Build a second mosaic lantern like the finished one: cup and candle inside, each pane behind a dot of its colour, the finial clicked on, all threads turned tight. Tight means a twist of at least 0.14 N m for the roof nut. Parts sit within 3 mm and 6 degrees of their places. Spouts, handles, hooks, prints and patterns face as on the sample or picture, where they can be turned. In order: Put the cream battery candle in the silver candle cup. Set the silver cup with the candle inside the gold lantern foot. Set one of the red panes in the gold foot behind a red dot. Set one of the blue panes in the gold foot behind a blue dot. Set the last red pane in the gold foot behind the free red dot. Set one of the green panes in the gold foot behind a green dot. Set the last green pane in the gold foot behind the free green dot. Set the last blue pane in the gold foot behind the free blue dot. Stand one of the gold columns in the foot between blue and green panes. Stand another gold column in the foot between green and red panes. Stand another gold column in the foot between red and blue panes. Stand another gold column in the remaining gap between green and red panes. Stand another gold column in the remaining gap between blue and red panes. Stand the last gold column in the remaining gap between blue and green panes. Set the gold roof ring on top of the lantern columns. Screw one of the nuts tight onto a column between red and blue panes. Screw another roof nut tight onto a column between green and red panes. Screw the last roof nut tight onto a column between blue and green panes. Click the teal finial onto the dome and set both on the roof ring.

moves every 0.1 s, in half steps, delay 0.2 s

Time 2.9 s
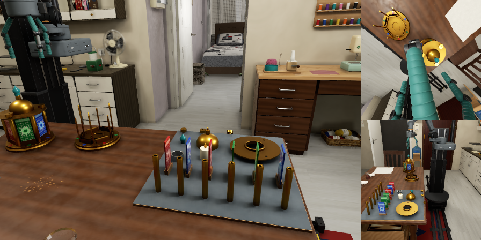C522 R364524473500600499476499403128e352423524

hold
B501500499
B504500496
B508500491
B512500487
B516500483
B520501479
B524501474
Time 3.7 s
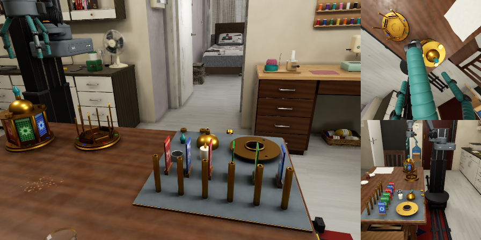C522 R364524471500600499474499404128e354423522

B528501470
B532503467
B536504464
B540505460
B544507456
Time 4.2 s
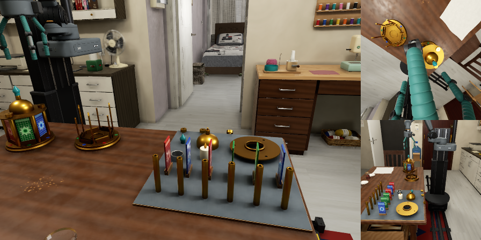C522 R365524463500600499463499407128e361423515

B548509453
B552511450
B555514447
B558518445
B560521444
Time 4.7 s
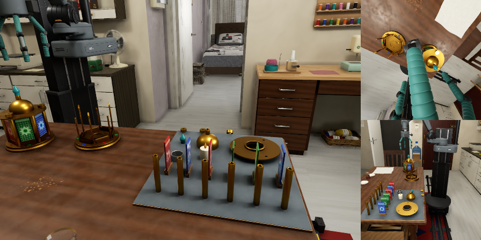C522 R368524454500600499448499415128e373423505

B562524442
B562528440
B563532438
B564535437
B564539437
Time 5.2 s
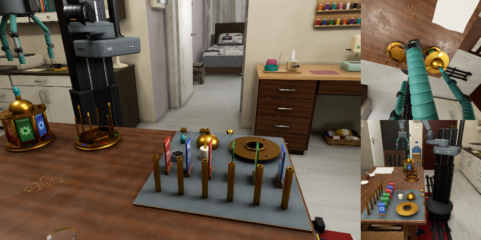C522 R375525447500600500430499428128e391423497

B561543437
B560546436
B558548436
B554551437
B550552438
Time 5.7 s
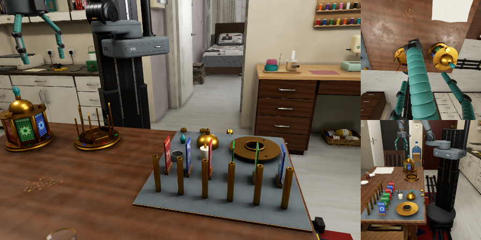C522 R384524446499600500415499447128e413423491

B548553438
B544554440
B539554441
B535553443
B531552445
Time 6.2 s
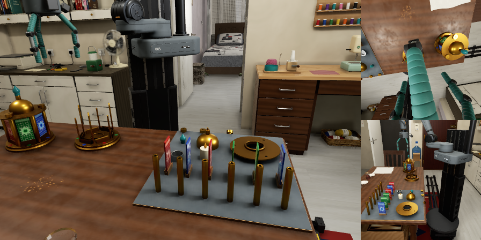C522 R396524451499600500405499468128e434423490

B527550448
B524547450
B520544453
B516542456
B514539460
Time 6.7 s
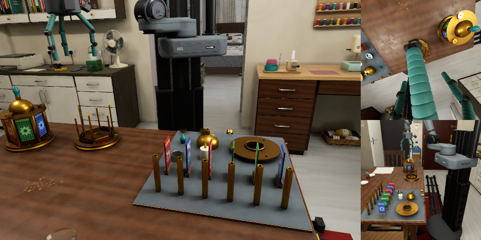C522 R407524461499600500401499487128e452423492

B512535463
B509531467
B507527471
B506523475
B504519478
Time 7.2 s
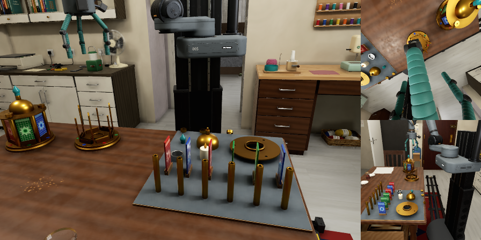C522 R416524470499600500400499501128e463423495

B503515482
B502512487
B501508492
B501504496
hold
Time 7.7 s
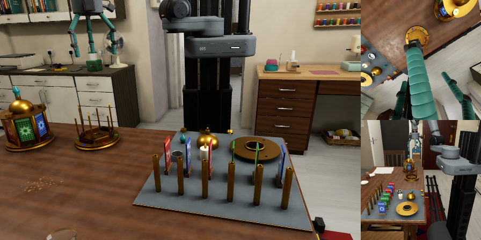C522 R420524476499600500400499508128e468423497

hold
hold
hold
hold
R521504489500502500500
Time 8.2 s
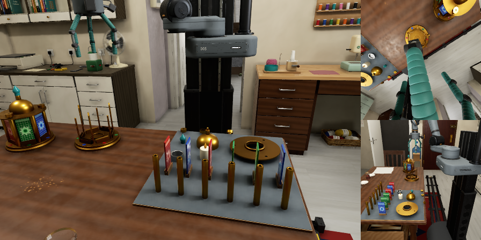C522 R420524476499600500400499508128e468423497

R542510477500506500500
R570514463500510500500
R586518454500512500500
R593520451500512500500
R593522451501514498500
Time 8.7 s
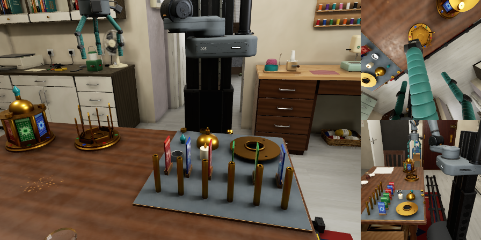C522 R431527470499600500401499514128e477420493

R593524451501514498500
R591526450500512500460
R591526450498512499460
R593526451499512497460
R592528453501512498460
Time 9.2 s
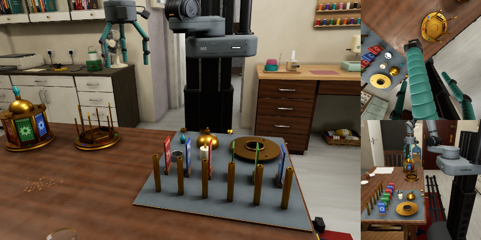C522 R456533456499600500403499526126e490419484

R590530452500514500460
R590530452498514499460
R592532453498512499460
R589534454498512499466
R587536453499514497500
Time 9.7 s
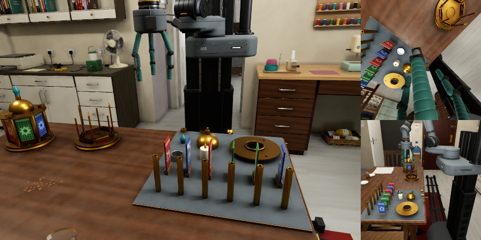C522 R480541443499600500407499538085e501420471

R587540453501512498500
R585542453500512500500
R584546455498512499500
R580548457498512499500
R564544464498510499500
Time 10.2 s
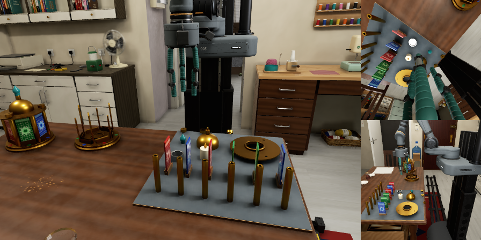C522 R504552430499600501412499548056e514426452

R546534474
R522518487498502499500
R505504496
hold
hold
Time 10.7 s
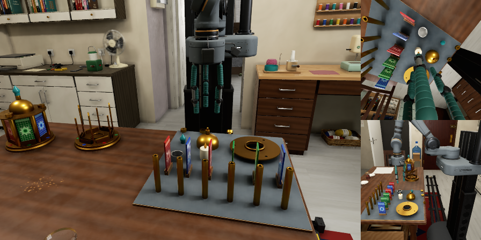C522 R517561423500600501415499553056e521432443

R500524500
R498552499498502499500
R497582498
R494596499
R496586500
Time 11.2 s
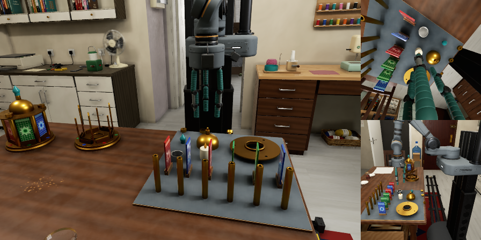C522 R517569423500600500416500554056e519440434

R501564498
R500534500
hold
R500500500
hold
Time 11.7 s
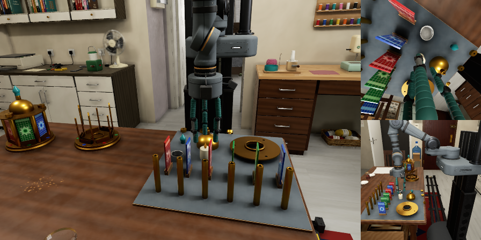C522 R516586423501600500416501554056e516453425

hold
hold
R500524500
R500546500500500500472
R500552500
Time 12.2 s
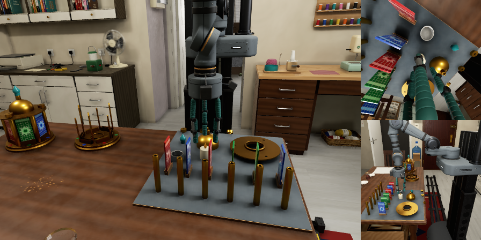C522 R516586423501600499416501554056e516455424

R500544500
R500526500499498502500
hold
R500500500
hold
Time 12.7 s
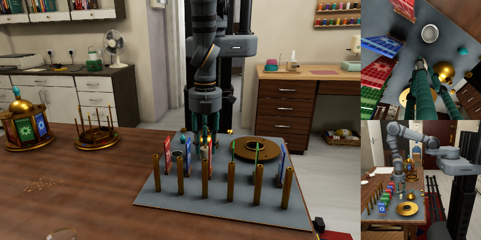C522 R516597423500600500415500553035e516464420

hold
R500500500500502500490
hold
R500500500500500500500
hold
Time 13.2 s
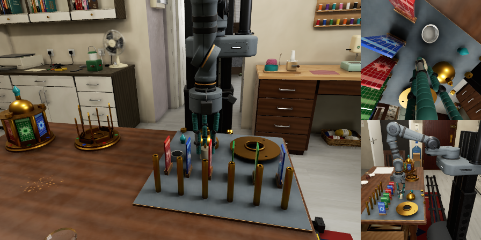C522 R516597423500600499416500554034e516464420

R500498500
R497484501
R491470499
R468456499500502500500
R444452499500504500500
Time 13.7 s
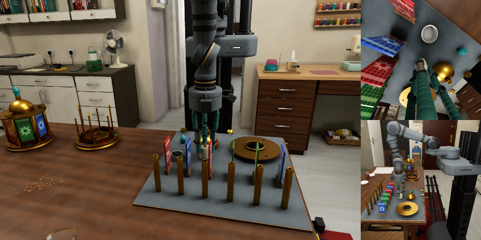C522 R515594423500600499416500554034e515461421

R421468499501506498500
R412490498501506498500
R425508496500506500500
R445516497
R472512497499502502500
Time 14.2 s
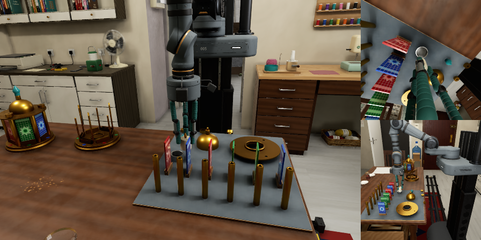C522 R496588423501600499418501558034e499455428

hold
hold
hold
R502504501
R501510503
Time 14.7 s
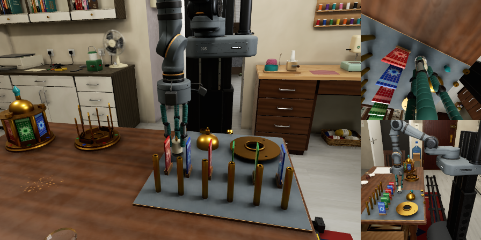C522 R493589422500600499419500558034e495457428

R499518502
R500520500
R500514500
hold
hold
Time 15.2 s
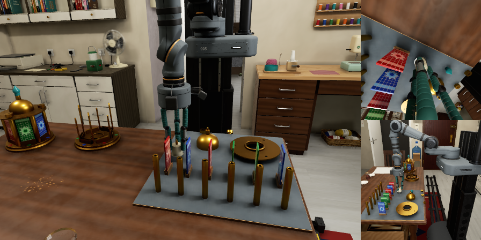C522 R493593423500600499419500558034e495460427

hold
R500512500
R500522500
R500516500
hold
hold
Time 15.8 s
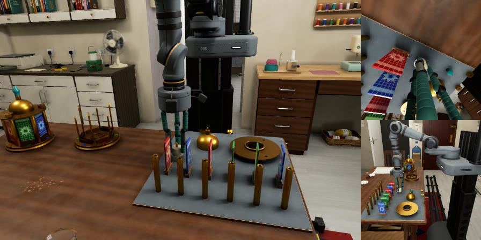C522 R493596423500600499419500558034e494463426

R500500500502500501524
hold
hold
hold
hold
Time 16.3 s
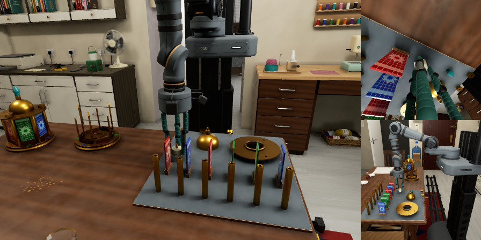C522 R493596423499600500419500558046e495463425

hold
hold
hold
R500510500
R500522500
R500524500
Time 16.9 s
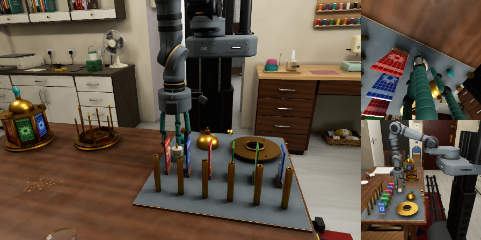C522 R493597423499600500419500558058e495464425

R500520500500500500474
R501512498498498499500
R500504500
hold
hold
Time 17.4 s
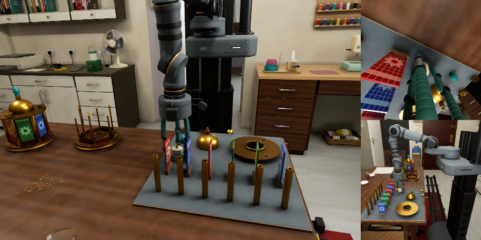C522 R493601423500600499418500557047e494468424

hold
hold
hold
R500478500
R496454502
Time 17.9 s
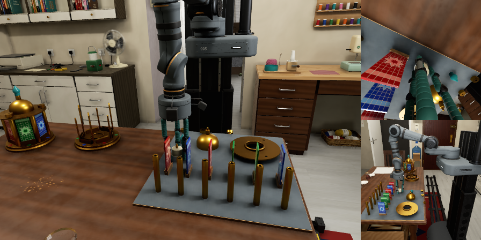C522 R493601423500600499418500558042e494468424

R482432510
R467418520
R448418527
R435426533
R428436538
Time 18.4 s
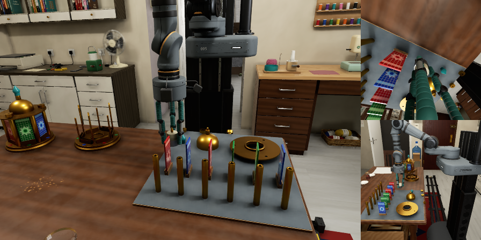C522 R486583426499600499418500557042e490451434

R422444539
R418452542
R415456544e443470566
R413462543
R410468544
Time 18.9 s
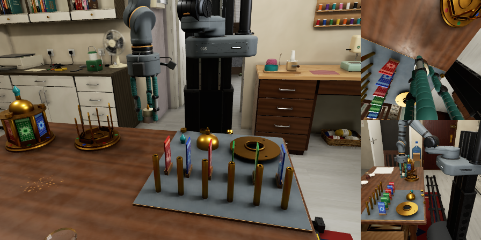C522 R465568437500600499418500557042e477438452

R410472544
R411474546
R408480547
R408484547
R408490547
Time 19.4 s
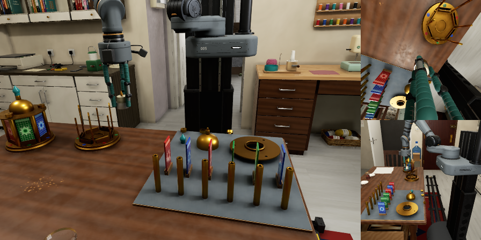C522 R441561450500600500418500557042e464435468

R406494546
R406500546
R410506544
R429510536
R449510525
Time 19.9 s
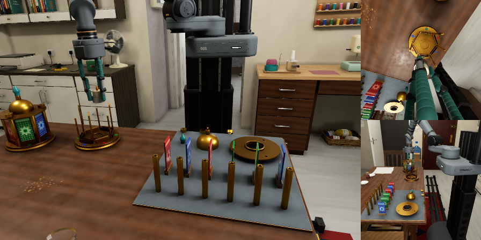C522 R416560463500600500418500558042e450440479

R474506512
hold
hold
hold
R502524501
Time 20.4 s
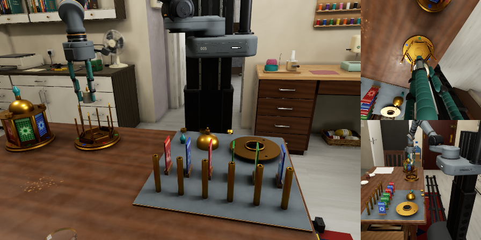C522 R409561466499600500418500558042e446443482

R502552501
R503582499
R505600499500498500500
R506606501
R504600500
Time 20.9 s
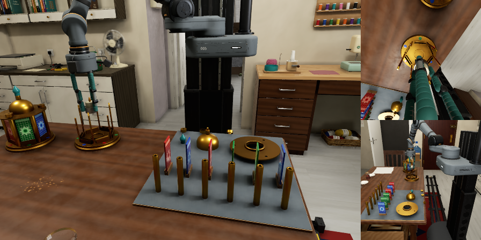C522 R410577467500600500418500557042e439454479

R504578500
R503554499
R502536501
R502524501
R500512500
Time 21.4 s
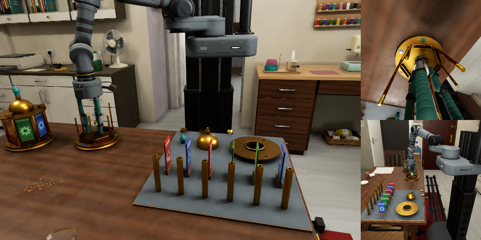C522 R411597467500600500418500557042e434469476

hold
hold
R500500500500500500514
hold
hold
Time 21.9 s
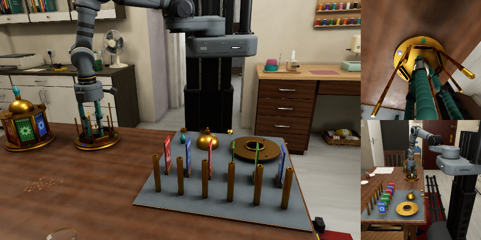C522 R411598467500600500418500557043e433470476

hold
hold
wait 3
R500478500
R500452500
R504426498
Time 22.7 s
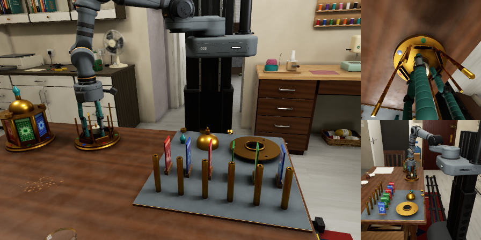C522 R411598467500600500418500557056e434469476

R509408494
R518402485500498500500
R531404477501496498500
R547416465501494498500
R559428454501492498500
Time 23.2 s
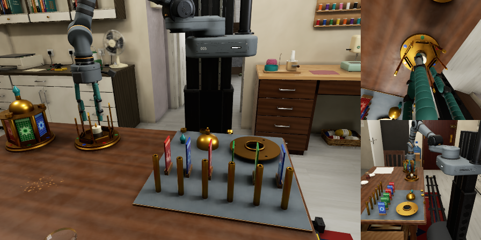C522 R414576465499600499417499556056e444449477

R568442446501490498500
R576456441501488498500
R581470437501488498500
R582480435501488498478
R582490435501488498500
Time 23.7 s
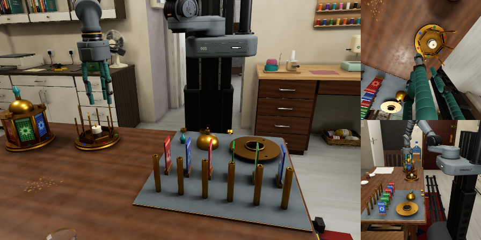C522 R431559451499600500413499549056e461436469

R582498435500488500500
R582506435500488500500
R582512435499488497500
R582516435499488497500
R579520436500490500500
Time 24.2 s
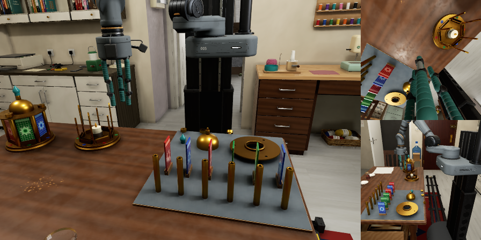C522 R453558433499600500408499538034e476435456

R579526436500490500500
R578532437498488499500
R577538439498488499500
R569540444498490499500
R558536455500492500500
